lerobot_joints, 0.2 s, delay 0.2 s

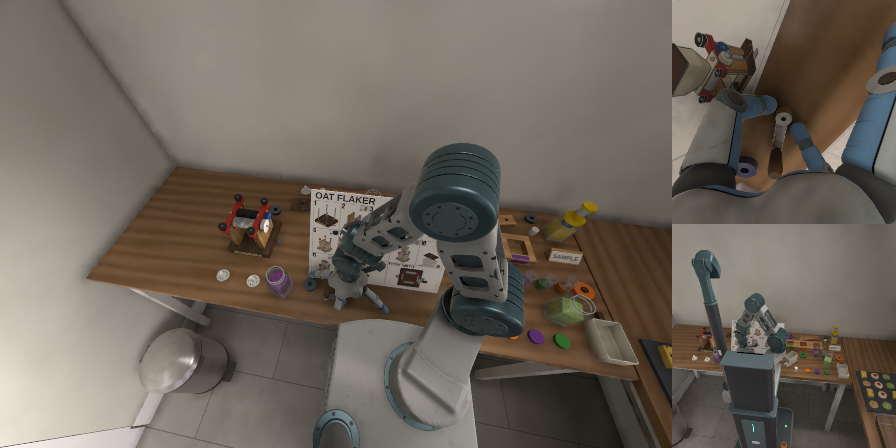R joints 28 -104 26 136 0 19 -86, 270 187 18, 0 0 -100, -96 29 0, 31, tips 0 -25 158, 124 0 138, 0 25 157, -124 0 138. Torso joints 586. Base. Head 10 55. Camera 11 176 767, 56 10 -82, 17 -98 0
{"j1.pos": 27.9, "j2.pos": -104.4, "j3.pos": 25.5, "j4.pos": 135.5, "j5.pos": 0.1, "j6.pos": 19.0, "j7.pos": -86.5, "grip.pos": 20, "thumb_x.pos": 0.0, "thumb_y.pos": -25.1, "thumb_z.pos": 157.6, "index_x.pos": 123.7, "index_y.pos": 0.0, "index_z.pos": 138.0, "middle_x.pos": 0.0, "middle_y.pos": 25.3, "middle_z.pos": 157.5, "ring_x.pos": -124.0, "ring_y.pos": 0.0, "ring_z.pos": 137.9, "t1.pos": 585.7, "forward.pos": 0.0, "left.pos": 0.0, "turn_left.pos": 0.0, "pan.pos": 10.0, "tilt.pos": 55.0}

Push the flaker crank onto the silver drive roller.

{"j1.pos": 27.8, "j2.pos": -104.4, "j3.pos": 25.7, "j4.pos": 135.5, "j5.pos": 0.1, "j6.pos": 18.9, "j7.pos": -86.5, "grip.pos": 0, "thumb_x.pos": 0.0, "thumb_y.pos": 7.7, "thumb_z.pos": 140.7, "index_x.pos": 116.7, "index_y.pos": 0.0, "index_z.pos": 143.5, "middle_x.pos": 0.0, "middle_y.pos": -19.2, "middle_z.pos": 130.1, "ring_x.pos": -116.1, "ring_y.pos": 0.0, "ring_z.pos": 144.9, "t1.pos": 585.5, "forward.pos": 0.1, "left.pos": 0.0, "turn_left.pos": 0.0, "pan.pos": 10.1, "tilt.pos": 55.0}
